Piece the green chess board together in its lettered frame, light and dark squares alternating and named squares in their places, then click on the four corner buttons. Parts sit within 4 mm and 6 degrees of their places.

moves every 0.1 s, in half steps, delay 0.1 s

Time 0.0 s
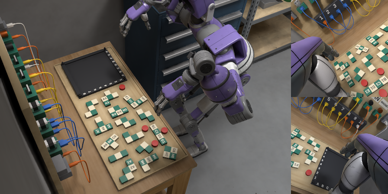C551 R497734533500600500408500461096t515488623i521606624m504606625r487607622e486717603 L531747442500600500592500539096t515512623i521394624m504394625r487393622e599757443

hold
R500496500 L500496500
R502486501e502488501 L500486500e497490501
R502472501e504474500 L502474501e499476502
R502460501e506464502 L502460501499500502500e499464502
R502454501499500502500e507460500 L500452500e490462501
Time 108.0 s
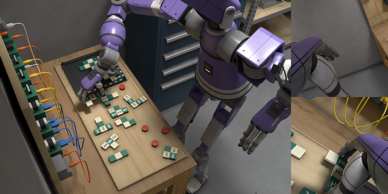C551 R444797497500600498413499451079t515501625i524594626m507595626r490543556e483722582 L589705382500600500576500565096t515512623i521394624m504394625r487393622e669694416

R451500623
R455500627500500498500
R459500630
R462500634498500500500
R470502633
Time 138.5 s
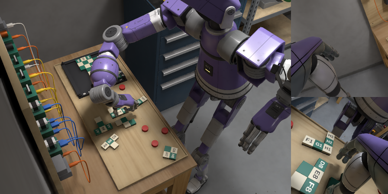C551 R487800467500600500588500548062t515508625i524586626m506586625r490540566e475742523 L589705382500600500576500565096t515512623i521394624m504394625r487393622e669695416

R525508463
R510504483
hold
R500500500
hold
R500502500
R498512500
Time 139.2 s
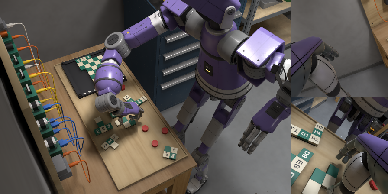C551 R491801462500600500588500548062t515508625i524586626m506586625r490540566e477744518 L589705382500600500576500565096t515512623i521394624m504394625r487393622e669695416

R498522500502498498500
R500526500
R500524500
R500520500
R500516498
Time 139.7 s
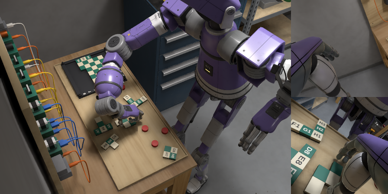C551 R490807462501600501587498549062t515508625i524586626m506586625r490540566e478746516 L589705382500600500576500565096t515512623i521394624m504394625r487393622e669695416

hold
hold
R500500502
hold
Rt500502500i500498500m500497500
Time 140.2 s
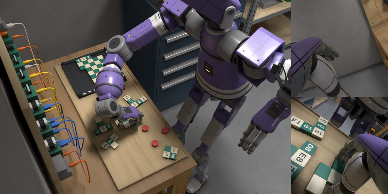C551 R490808462501600501587499549062t515508625i524586626m506586625r490540566e479746516 L589705382500600500576500565096t515512623i521394624m504394625r487393622e669695416

Rt500508500i500492500m500495500
Rt500504500i500490500m500495500
Rt500504500i500495500m500495500
Rt500499500i500501500m500495500
Rt500502500i499498500m500499500
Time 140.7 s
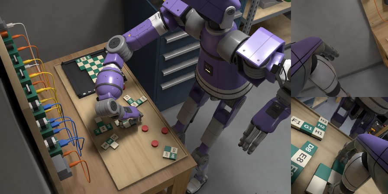C551 R490808462501600501587499549053t515512625i524579626m506580625r490540566e479746516 L589705382500600500576500565096t515512623i521394624m504394625r487393622e669695416

Rt500508499i499495499m500498499r500500499
Rt500515498i499492499m500496499r500500497
Rt501515498m500494499
Rt501515498i499491499m500493499r500500497
Rm500492498r500500497
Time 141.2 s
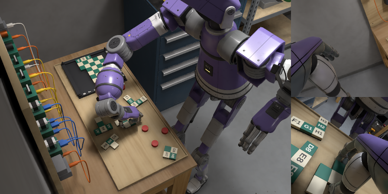C551 R490808462501600501587499549051t515513624i524579625m506579625r490540563e479746516 L589705382500600500576500565096t515512623i521394624m504394625r487393622e669695416

hold
Rr500500497
hold
R500494500t501515498m500493499r500501497
R500488500
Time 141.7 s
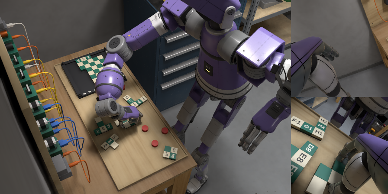C551 R490808462501600501587499549051t515513624i523578625m506579625r490541559e479746516 L589705382500600500576500565096t515512623i521394624m504394625r487393622e669695416

R500476500
R500468498r500501498
R498468498
R500474500
R500486502
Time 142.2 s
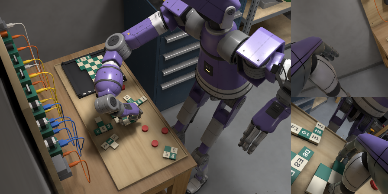C551 R490801462501600501587499549051t515513624i523578625m506579625r490542556e477744517 L589705382500600500576500565096t515512623i521394624m504394625r487393622e669695416

hold
hold
hold
R490496511500508500500
R477492523500518500500e485488534
R455490547500532500500
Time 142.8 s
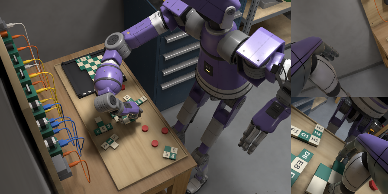C551 R489800464501600501589499545051t515513624i523578625m506579625r490542556e476743521 L589705382500600500576500565096t515512623i521394624m504394625r487393622e669695416

R434488568500546500500
R416488588500560500500
R406492596500568500500
R404496598500570500500
R402498602500572500500e506468604
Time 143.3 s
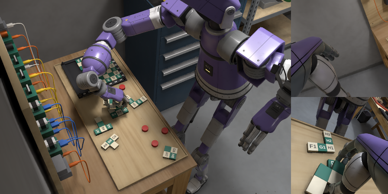C551 R470797484501600500600499498051t515513624i523578625m506579625r490542556e473738548 L589705383500600500576500565096t515512623i521394624m504394625r487393622e669695416

R402500602500572500500e512466592
R402502602500572500500e514470577
R401502604502572500500
R404502598502570500500
R416508588500562500500
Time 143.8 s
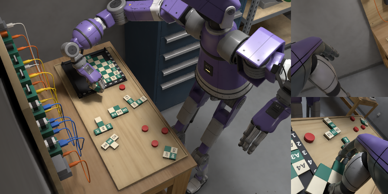C551 R444797511502600500577499436051t515513624i523578625m506579625r490542556e477731567 L589705383500600500576500565096t515512623i521394624m504394625r487393622e669694416

R427514577500554500500
R446518557500540500500
R467520534502524502500
R484516514502510502500
R496512501
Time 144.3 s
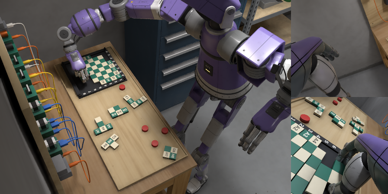C551 R429801527502600499548499412051t515513624i523578625m506579625r490542556e478732569 L589705383500600500576500565096t515512623i521394624m504394625r487393622e669694416

R500506498500500500500
hold
hold
hold
R500502500
R500504500
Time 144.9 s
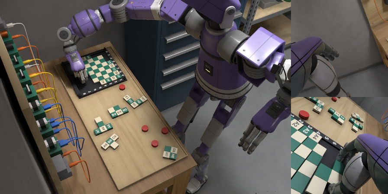C551 R429802527502600499548499412051t515513624i523578625m506579625r490542556e478732568 L589705382500600500576500565096t515512623i521394624m504394625r487393622e669694416

R500508500
R500510500
R500510500t502515498i500492499r500501500
R498510500
R500512502
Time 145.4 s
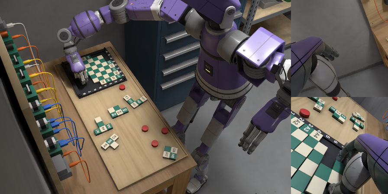C551 R429805527502600499548499412051t515513624i524578625m506579625r490543556e478734567 L589705382500600500576500565096t515512623i521394624m504394625r487393622e669694416

R502510502
R502506502
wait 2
Rt500508500i500496500m500496500
Rt500501500i500500501m500499500
Rt500499500i500501500m500501500
Rt500499500i500502500m500502500
Rt500498500m500502500
Rt500497500i500503500m500503500
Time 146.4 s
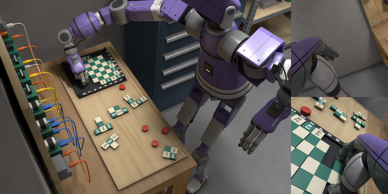C551 R429806527502600499548499412056t516510624i524581626m506581625r490543556e478734567 L589705382500600500576500565096t515512623i521394624m504394625r487393622e669694416

Rt500496500i500505500m500504500r500498504
Rt500498500m500504500r500499505
Rr500499505
Ri499501500r500499506
hold
Rr500499504
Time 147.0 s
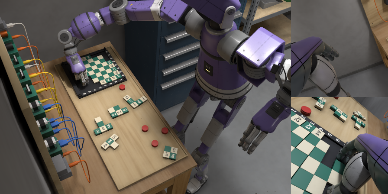C551 R429806527502600499548499412063t516508624i524585626m507585625r490541563e478734567 L589705382500600500576500565096t515512623i521394624m504394625r487393622e669694416

R500498500
R500494500
R500488500
R500482500
R500484500t499501500
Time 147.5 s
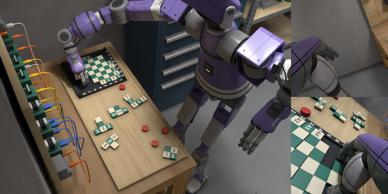C551 R429805527502600499548499412063t516508624i523586626m507585625r490540566e478733568 L589705382500600500576500565096t515512623i521394624m504394625r487393622e669694416

hold
R500498500
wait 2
R502494498t500506500i500496500m500494500
R506488497t500511500i500490500m500489500
R524482489500498500500t500512500i500490500m500488500
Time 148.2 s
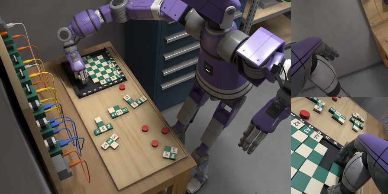C551 R429802527502600499548499412057t515511624i523583626m507582625r490540566e479732570 L589705382500600500576500565096t515512623i521394624m504394625r487393622e669694416

R548478476500496500500t500509500i500490500m500495500e513470542
R579478464500494500500t500503500m500496500
R603484453500490500500t500502500
R621490443498488500500t501503499i500497499m500496499
R623498442498490500500t500501500i500500499m500499500
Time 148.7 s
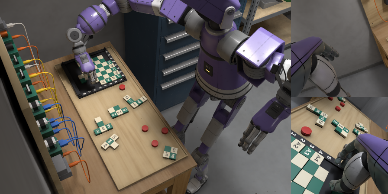C551 R445798520501600500552500415036t515521624i523572626m506572625r490540566e483725580 L589705383500600500576500565096t515512623i521394624m504394625r487393622e669695416

R627502440500490500500
R625502442500488500500i500501500
R629506441498488498500
R621510443498490500500
R614514445498490500500
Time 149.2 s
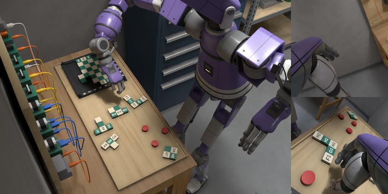C551 R481798502500600500561500421034t515522624i523571625m507571625r490540566e485724583 L589705382500600500576500565096t515512623i521394624m504394625r487393622e669695416

R597514454498490500500e489530474
R569512467
R541508479500496500500
R519504490
hold
